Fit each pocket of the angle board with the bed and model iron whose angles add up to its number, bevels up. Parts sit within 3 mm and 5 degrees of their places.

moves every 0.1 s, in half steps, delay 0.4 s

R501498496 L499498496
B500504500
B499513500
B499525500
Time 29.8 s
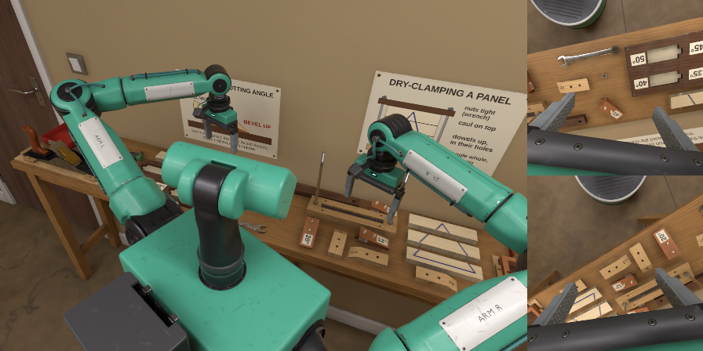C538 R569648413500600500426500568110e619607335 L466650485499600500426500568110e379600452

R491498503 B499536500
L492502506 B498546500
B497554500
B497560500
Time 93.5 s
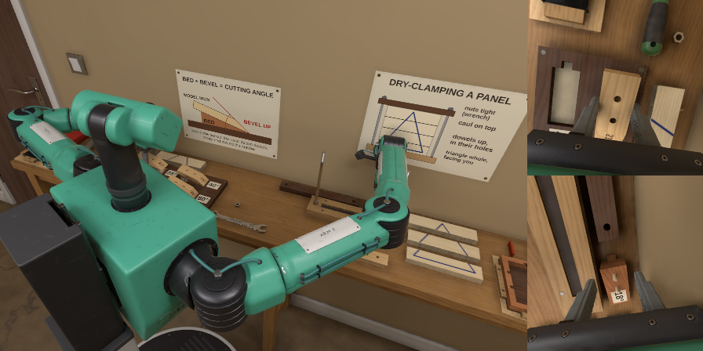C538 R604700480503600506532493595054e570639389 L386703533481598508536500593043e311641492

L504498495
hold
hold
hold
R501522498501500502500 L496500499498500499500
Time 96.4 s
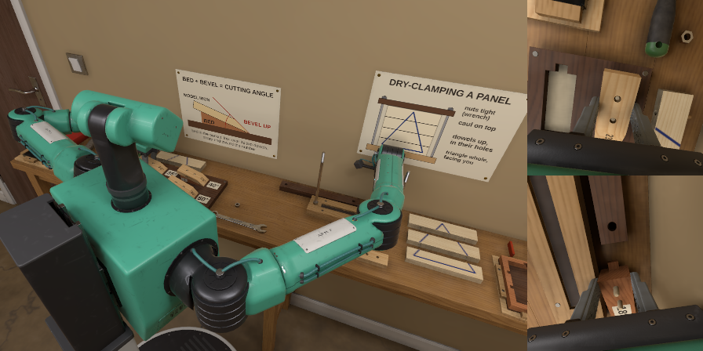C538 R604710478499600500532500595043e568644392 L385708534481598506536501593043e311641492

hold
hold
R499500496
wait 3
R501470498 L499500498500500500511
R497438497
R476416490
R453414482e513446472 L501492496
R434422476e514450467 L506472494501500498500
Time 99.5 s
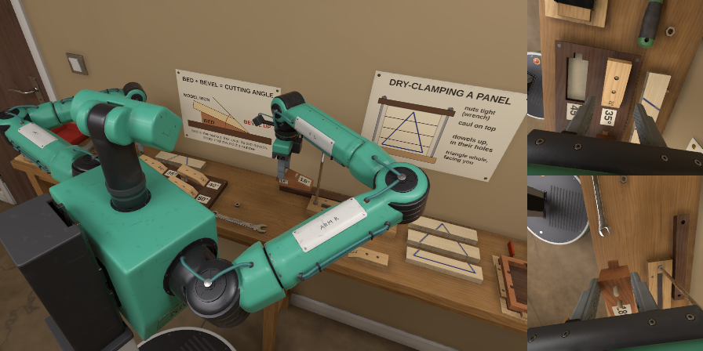C538 R514656456500600500532500595043e567607380 L386686533500600500536500593054e307639485

R404522533e439492576
R411534540
R418546542
R429560539
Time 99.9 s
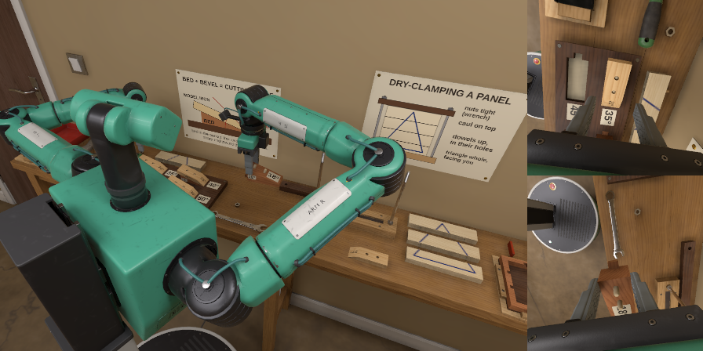C538 R487653458500600500532500595043e554600397 L386686533500600500536500593054e307639485

R439572534
R462572522
R483564509
R494536500
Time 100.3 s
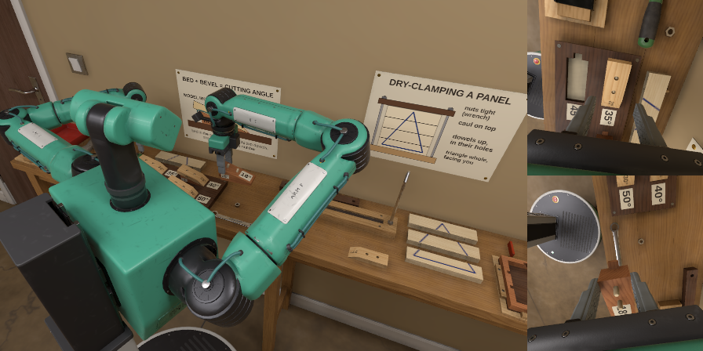C538 R470660466500600500532500595043e544601409 L386686533500600500536500593054e307639486

hold
R501498496
hold
hold
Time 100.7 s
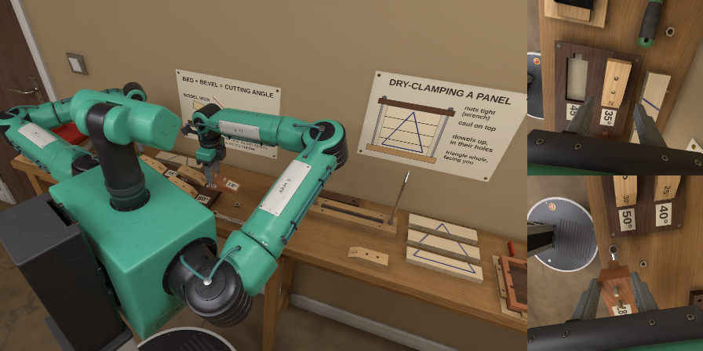C538 R460676472500600500532500595043e536608419 L386687533500600500536500593054e307639486

R501498498
hold
R502498499
hold
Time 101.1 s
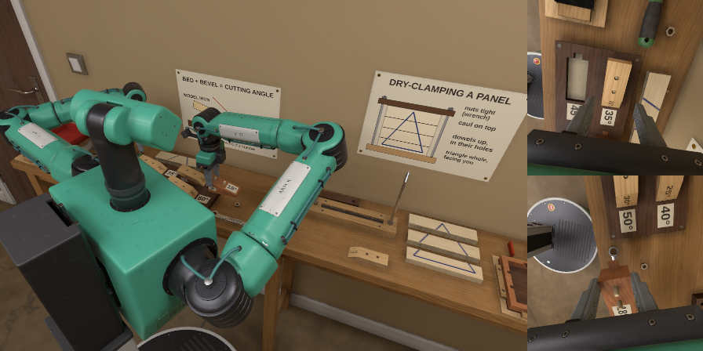C538 R460678472500600500532500595043e536609419 L386686533500600500536500593054e307639485

R501498496
hold
hold
B500503500
B498510500
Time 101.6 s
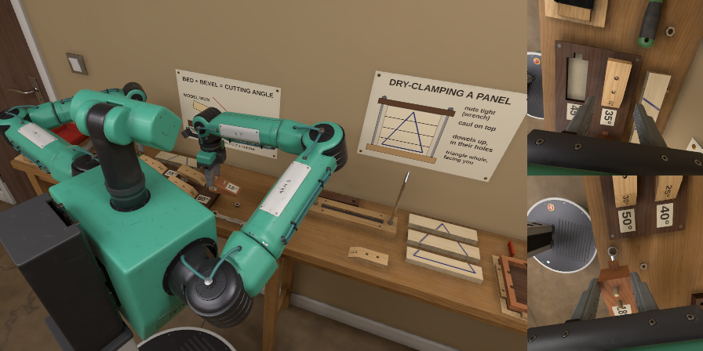C538 R461678472499600500532500595043e537609419 L386686533500600500536500593054e307639486

B496521500
B495532500
B494541500
B492548500
B491554500
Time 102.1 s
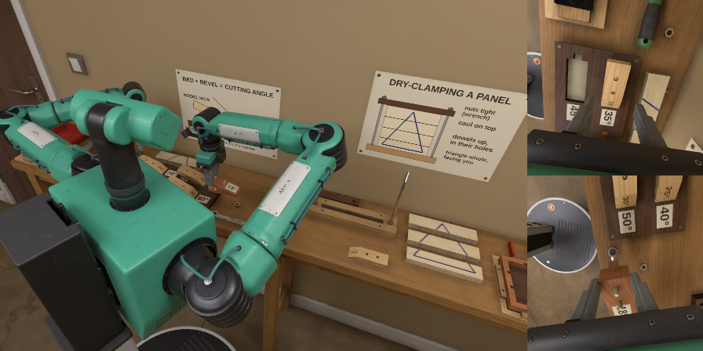C538 R459678473499600500532500595043e532609422 L384686534499600500536500593054e303639488

B491558500
B491559500
B491558500
B492555500
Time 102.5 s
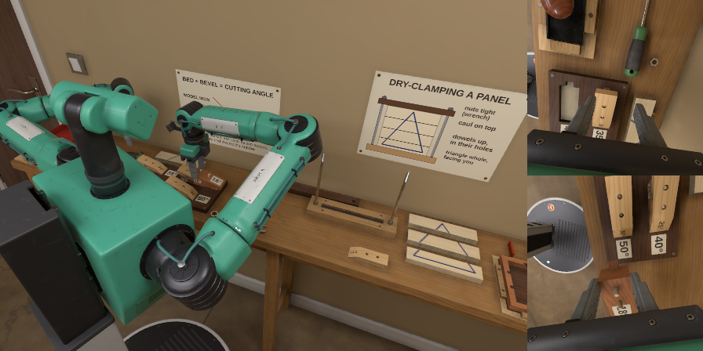C538 R444678483499600500532500595043e520609430 L370687544500600500536500593054e290639496

B492549500
B493543500
B495534500
B496525500
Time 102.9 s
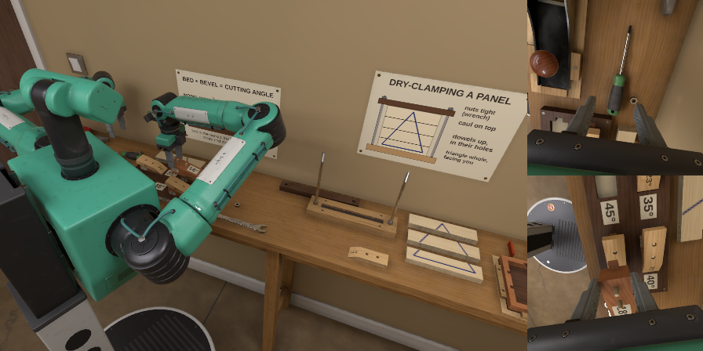C538 R419678499500600500532500595043e493609448 L345687560500600500536500593054e263639514

B498513500
hold
hold
hold
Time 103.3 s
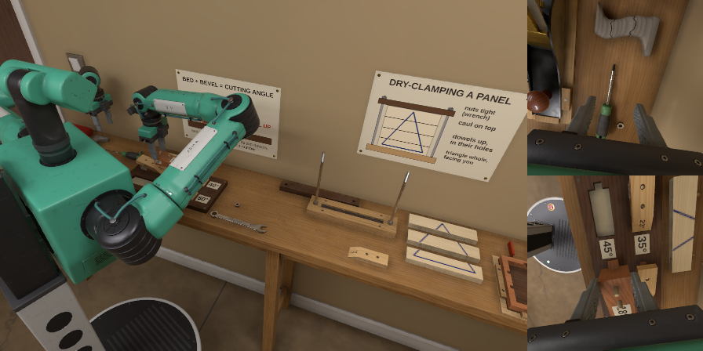C538 R406678508500600500532500595043e482609455 L331686569500600500536500593054e252639522

hold
hold
hold
hold
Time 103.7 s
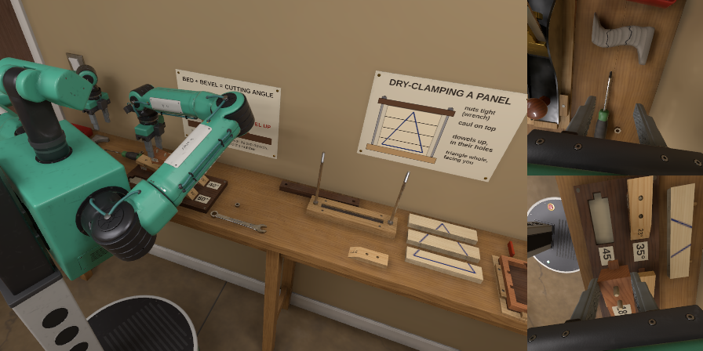C538 R404678509499600500532500595043e480609457 L329686571500600500536500593054e250639524

hold
hold
hold
R474512503
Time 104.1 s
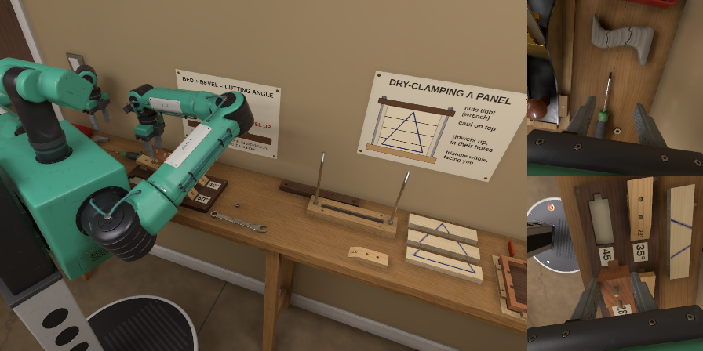C538 R403678510500600500532500595043e479609457 L329687571500600500536500593054e249639524

R445528508500502500500
R423544512501504498500
R414552514
R414560514500504500500
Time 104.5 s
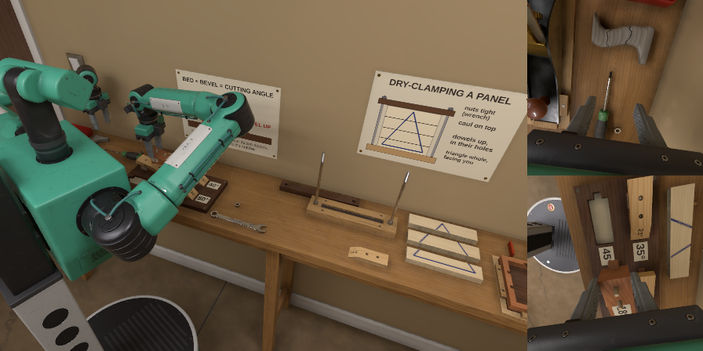C538 R404678510499600500532500595043e479609457 L329686571500600500536500593054e250639524

R419562513
R441562509502502501500
R463556503502502501500
R485534500
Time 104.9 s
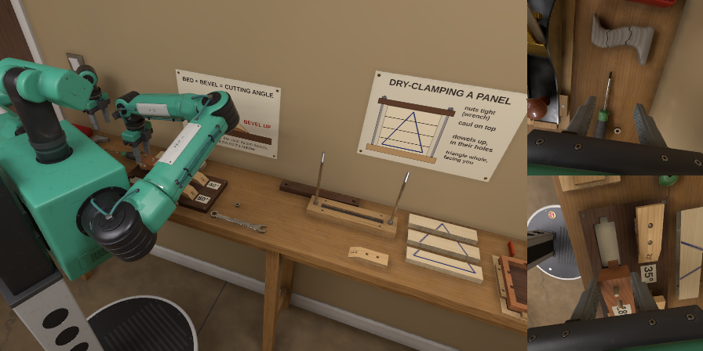C538 R386689513501600500534500594043e462615470 L329687571500600500536500593054e250639524

hold
hold
hold
R497502497502502501500
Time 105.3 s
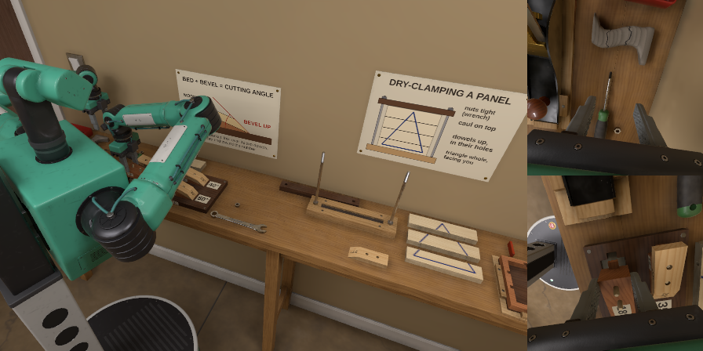C538 R374702515500600500536500593043e453622475 L329686571500600500536500593054e250639524

R497508497501502502500
R499510496
R501508496
R499508498
